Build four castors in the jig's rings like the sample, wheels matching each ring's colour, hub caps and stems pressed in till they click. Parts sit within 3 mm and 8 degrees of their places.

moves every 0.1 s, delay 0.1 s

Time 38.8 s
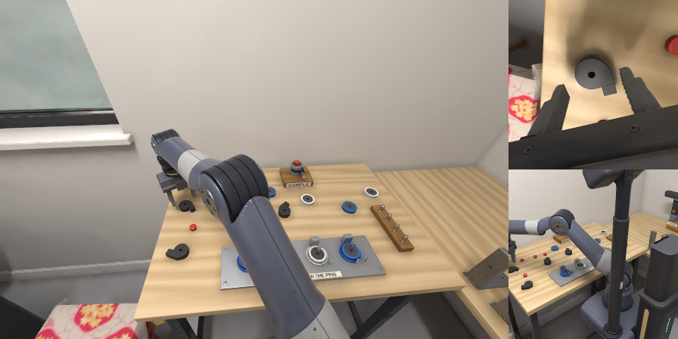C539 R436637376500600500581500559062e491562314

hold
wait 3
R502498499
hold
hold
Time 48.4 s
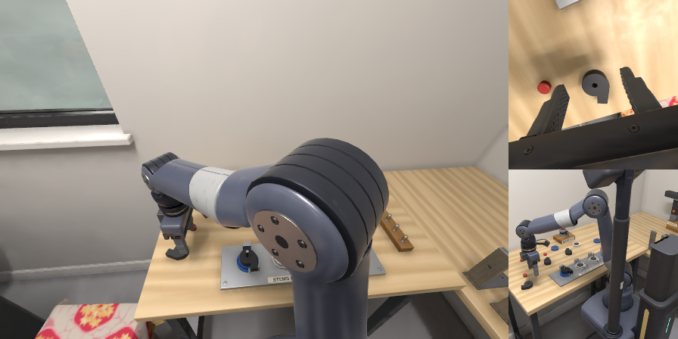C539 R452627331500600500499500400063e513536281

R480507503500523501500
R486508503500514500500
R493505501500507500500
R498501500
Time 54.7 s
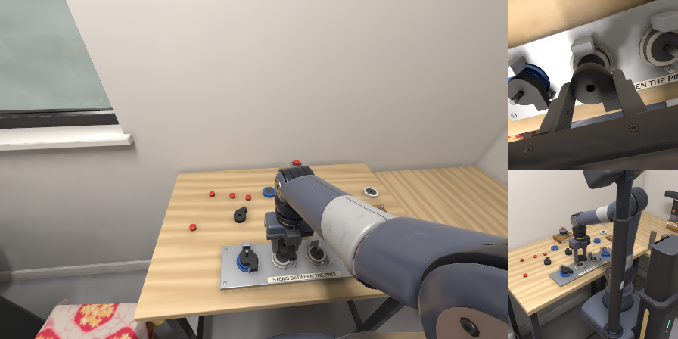C539 R519630327500600500599500512046e537531256

R501507500
R501514499
R500517499
R500516500
R500513500
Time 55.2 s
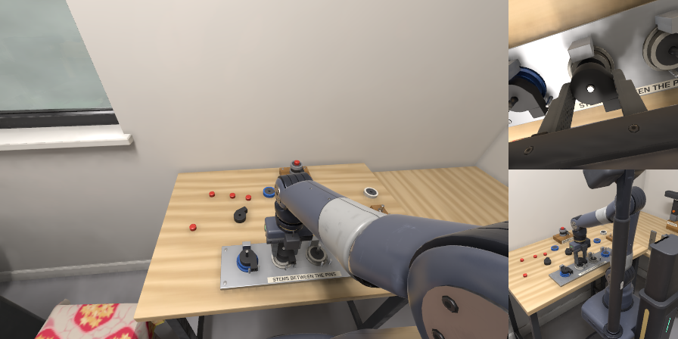C539 R519635327500600500599500512046e537531259

R501509500500500500514
hold
hold
R500500500
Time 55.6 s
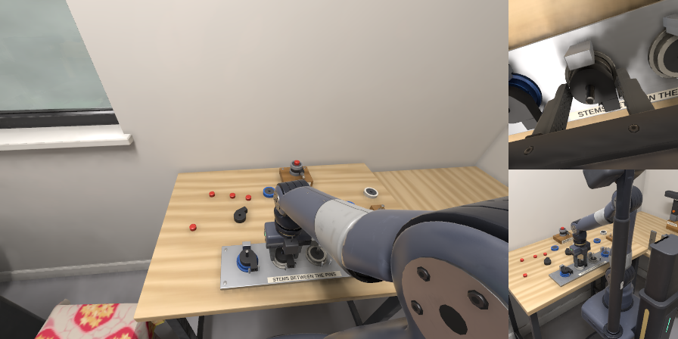C539 R519639327500600500599500512059e536531262

hold
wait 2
R501491500
R500481500500500500503
R498473503500499500500
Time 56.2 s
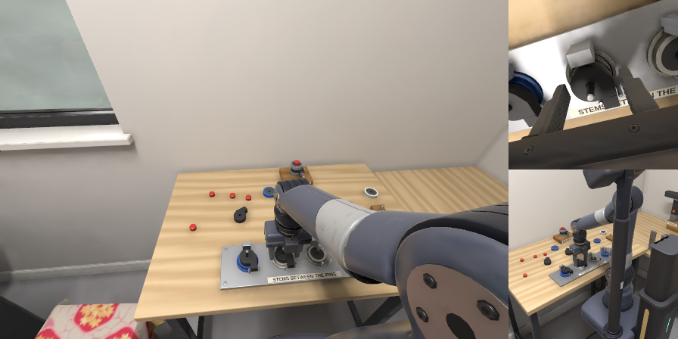C539 R519637327500600500599500512060e536531261

R495471507500496500500
R490476513500485500500
R486485518500474500500
R483492521500468500500
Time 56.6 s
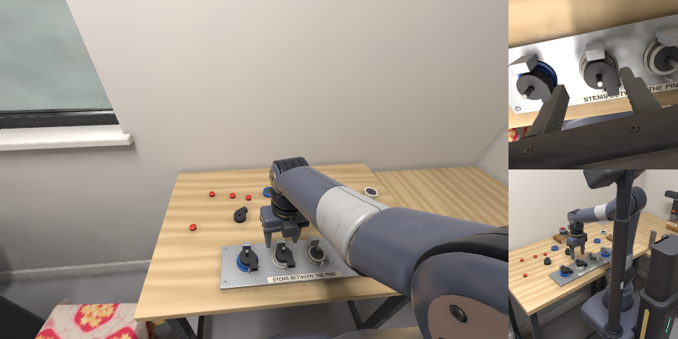C539 R516626331500600500596500528063e537531258

R482497523500467500500
R482500523500468500500
R482501523500468500500
R482501522500468501500
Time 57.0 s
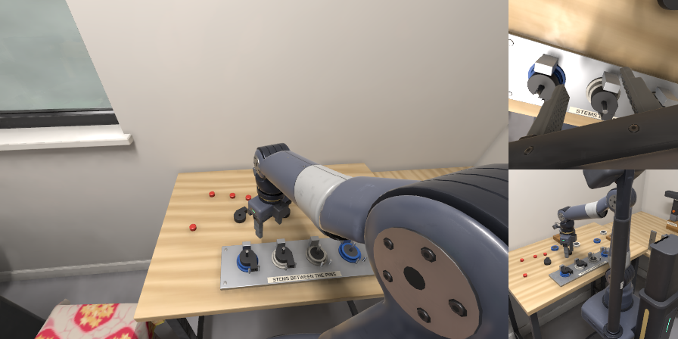C539 R508625341500600500572500570063e534531267

R482502523500467501500
R482502523500468500500
R482502523500468500500
R483502522501468501500
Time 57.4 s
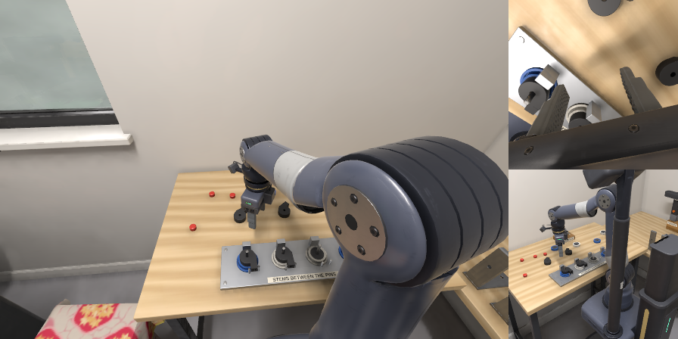C539 R499625351500600500530500595063e529532278

R483503522501468501500
R483505522500468500500
R483508521500468500500
R484513519500468500500
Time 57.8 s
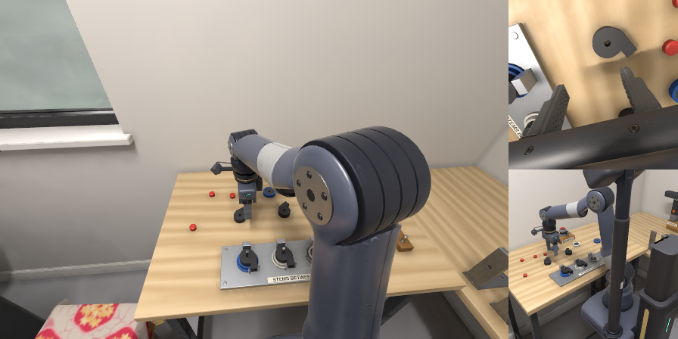C539 R491627360500600500482500598063e524535289

R487517516501469500500
R492518510501477501500
R497516505500486501500
R500510501500493500500
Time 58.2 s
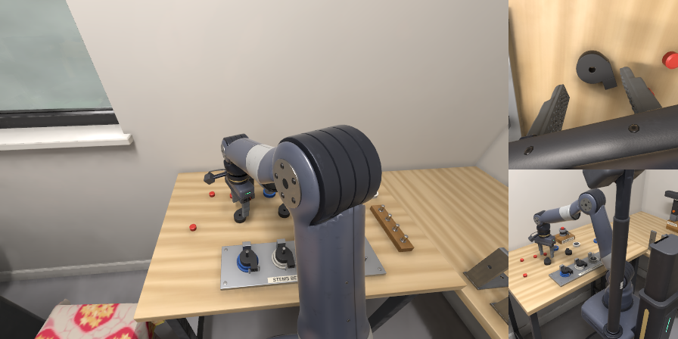C539 R486635366500600500445500584063e519539297

hold
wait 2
R500499500
hold
R501502499
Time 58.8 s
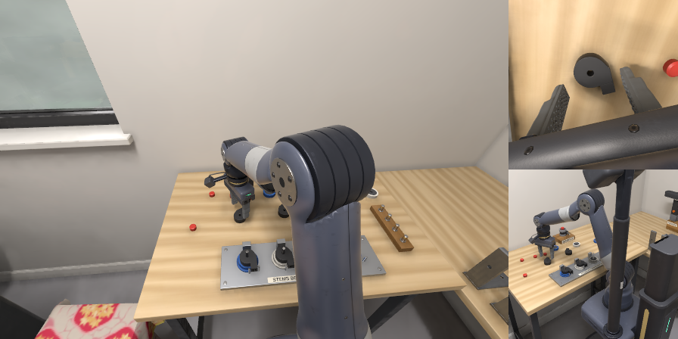C539 R486636366500600500442500581063e518540298

R501507499500501500500
R501512499
R500516499
R500516499
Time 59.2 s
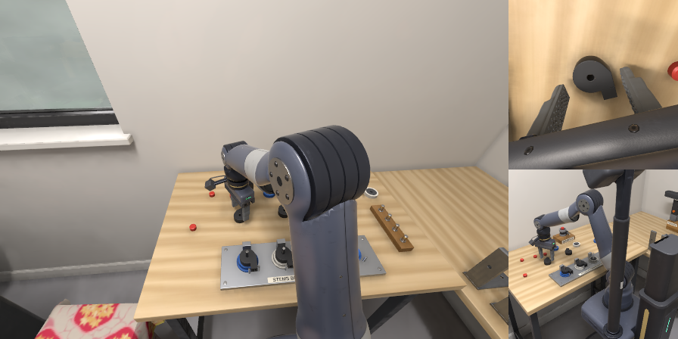C539 R486640366500600500443500582063e518541300

R500513500
R501508499500501500460
R501503499500501500460
R501499500500500500460
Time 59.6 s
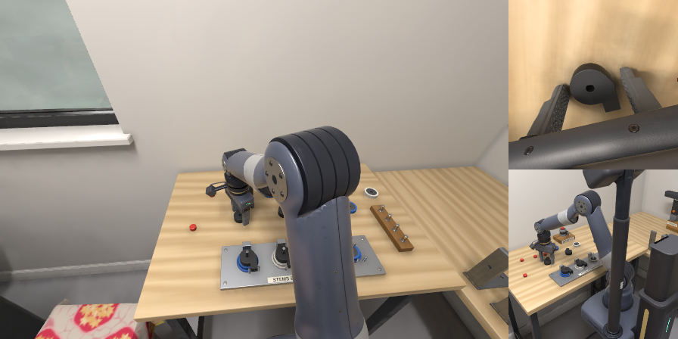C539 R486645366500600500443500582059e517542302

R501499500500500500460
R501499499500500501460
R501499499500500501490
R501494499500500500490
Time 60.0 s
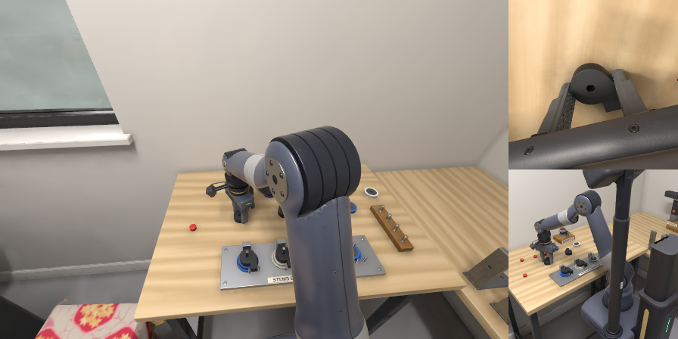C539 R486645366500600500443500582046e517542302

R501486500500500500490
R503476498
R507468495
R512465492501507500500
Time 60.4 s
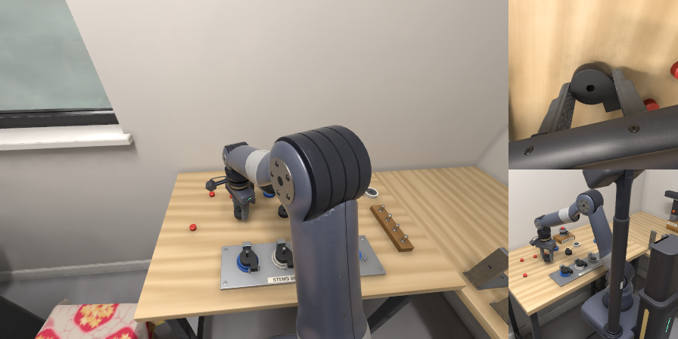C539 R487638366500600500443500582046e518541299

R519471488500520500500
R525479484500529500500
R529487481500532500500
R531492480499533499500
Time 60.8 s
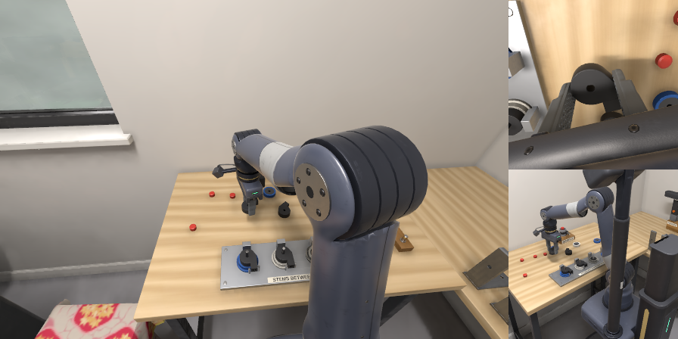C539 R496627360499600501472499596046e524536290

R531495479499533500500
R531496479500532500500
R532496479500533500500
R532497480500533499500
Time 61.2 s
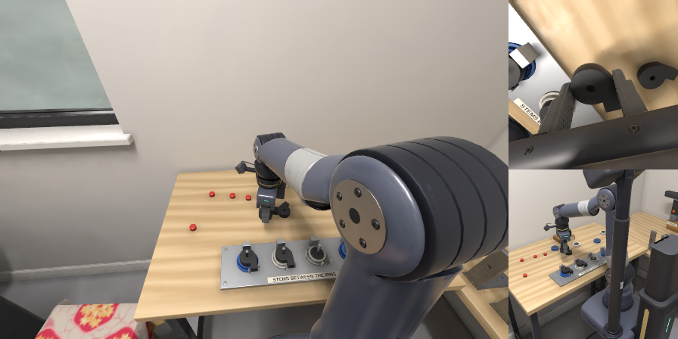C539 R509625352499600500522500598046e531532279

R532497480500532499500
R531496479499532500500
R531496479499533500500
R532497479500533500500
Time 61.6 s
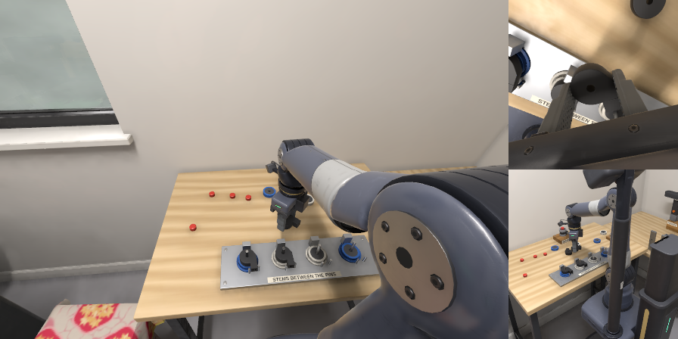C539 R523624343499600500566500575046e535531269

R532497479500533499500
R531498480500533499500
R531501480499532500500
R527504483499527500500
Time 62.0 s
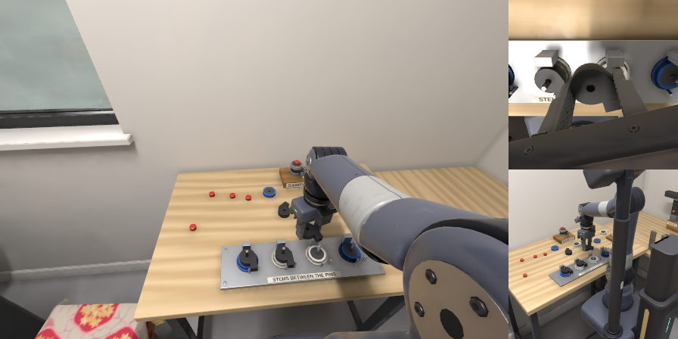C539 R537623335500600501594500534046e536531258

R519508488500517499500
R510508493500508499500
R504504497500503500500
hold
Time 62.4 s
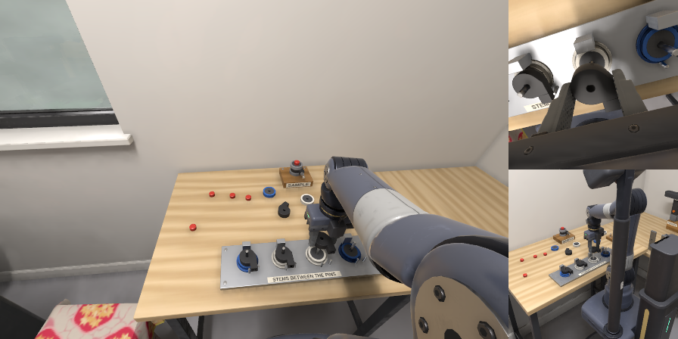C539 R544626330500600500599500512046e535531255

hold
R500504501
R500509501
R500510500
R500508500
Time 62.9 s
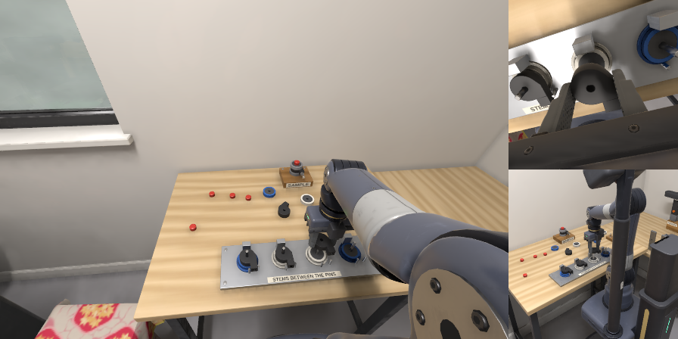C539 R544628330500600500599500512046e535531256

R500504500
hold
hold
R500507500
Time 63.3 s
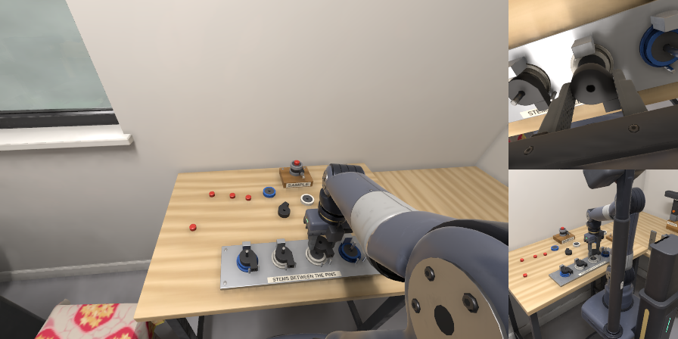C539 R544630330500600500599500512046e535531257

R500515499
R501517500
R501515500
R500512500
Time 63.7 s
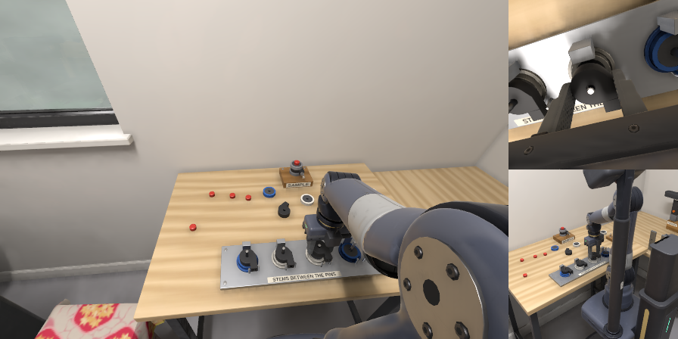C539 R544636330500600500599500512046e535531260

R500509499500500500514
R500505499
hold
hold
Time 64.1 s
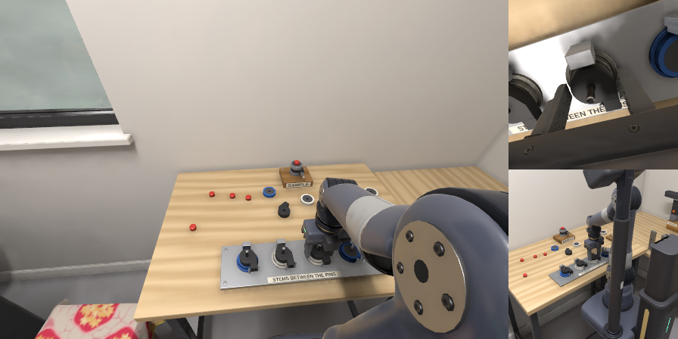C539 R544639330500600500599500512060e536531263

hold
hold
R501491500
R500482501
R499475503
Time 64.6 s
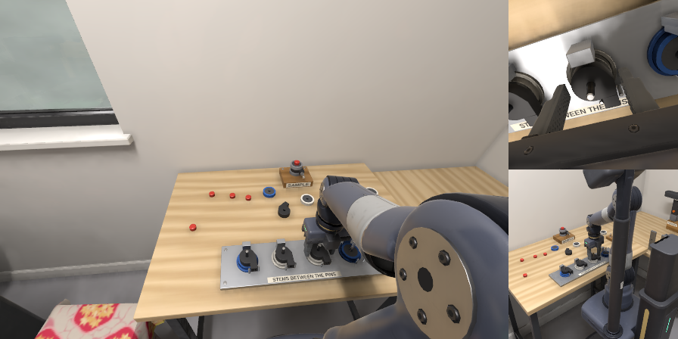C539 R544637330500600500599500512060e536531262

R498473507500498500503
R495477512500487500500
R493484516500475500500
R492491520500470500500
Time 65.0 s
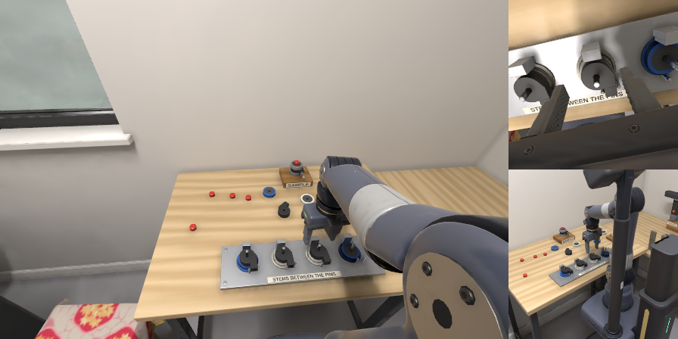C539 R542626334500600500597500525063e535531258

R491496522500469500500
R491499522500468500500
R490500522500468500500
R490501522500468500500
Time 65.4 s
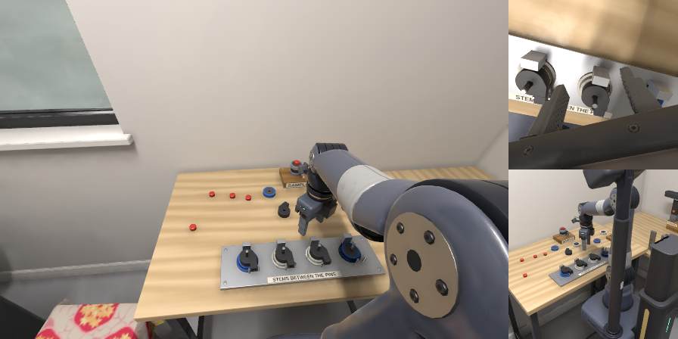C539 R538625343500600500574500567063e536531266

R491501522500469500500
R491501522500469501500
R491501522500468501500
R491502522501469500500
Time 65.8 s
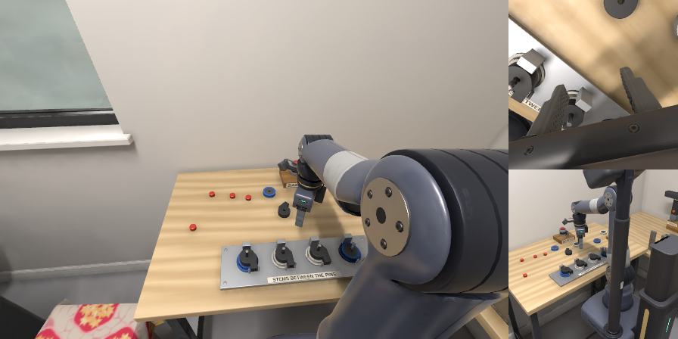C539 R533625353500600499535501594063e535532275

R491502522501469500500
R490503521500469500500
R490504521500468500500
R491506521500468500500
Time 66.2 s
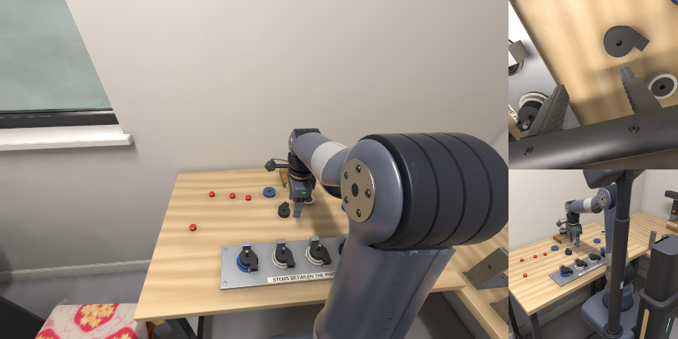C539 R529626362500600500488500599063e534533284

R492509520500469500500
R493513517501469501500
R494516514501470501500
R496516509500477500500
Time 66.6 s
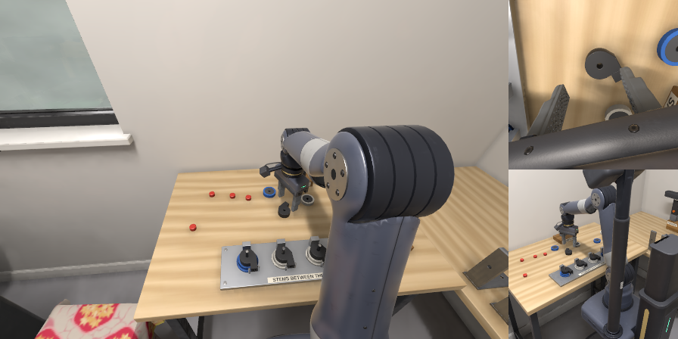C539 R525631370500600500444500583063e533536294

R498515505500485500500
R500509502
hold
R500500499501500500500
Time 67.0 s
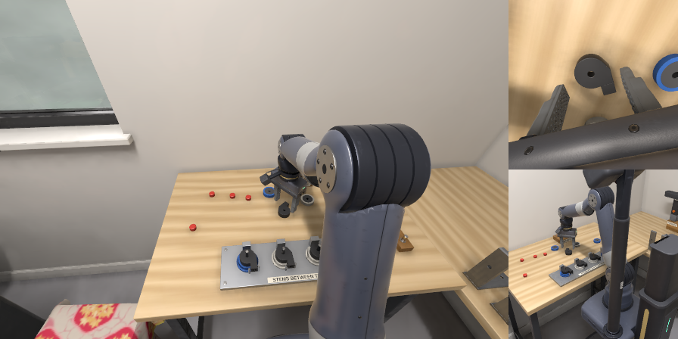C539 R524636373500600500429500571063e532538299

R500499499
R501499499500500500500
R501500499
R500505500
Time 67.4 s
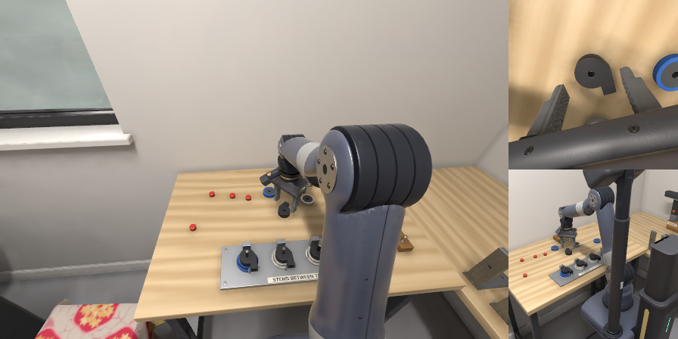C539 R524636372500600500429500571063e532538298

R500509500
R501514499500499500500
R501517499
R500516500
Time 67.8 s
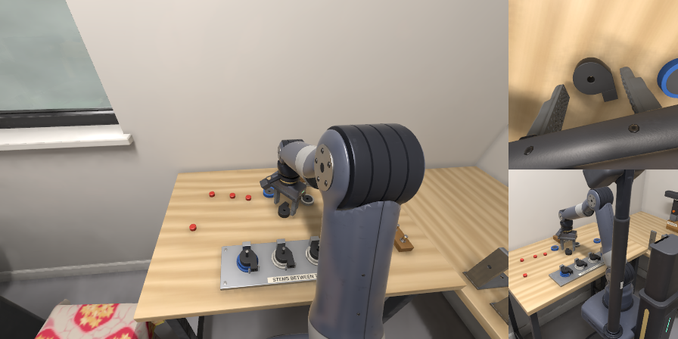C539 R524641373500600500429500570063e532539300

R500511500500500500460
R500505499500500500460
R501501499500500500460
R501500499500500500460
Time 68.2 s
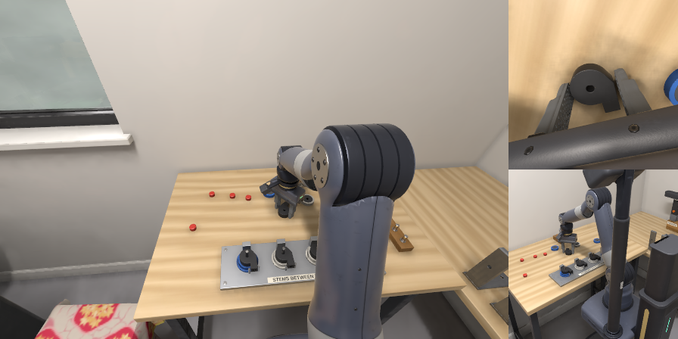C539 R524645373500600500429500570047e531540303

R500499500500500500490
R500499500500500500490
R500498499500500500490
R501491499
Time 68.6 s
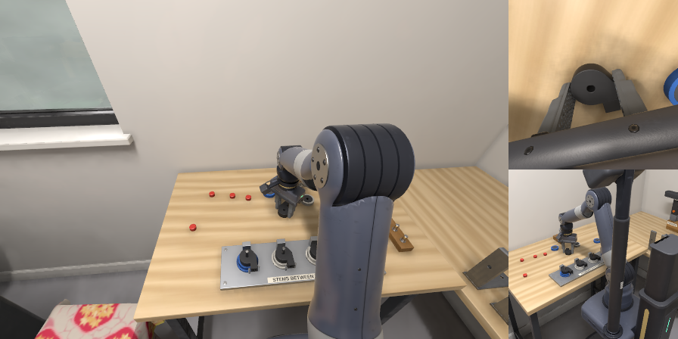C539 R524645373500600500429500570046e531541303

R501482499
R504473497
R507468494500502500500
R511470490500512500500
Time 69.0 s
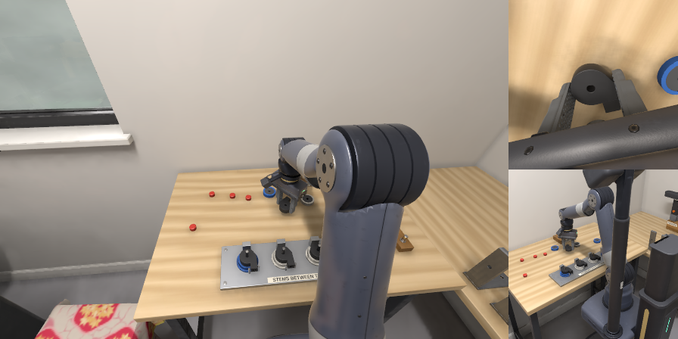C539 R525637372500600500429500570046e532539299

R514477487500522500500
R517484484500529500500
R519489482500531500500
R521493481500532500500
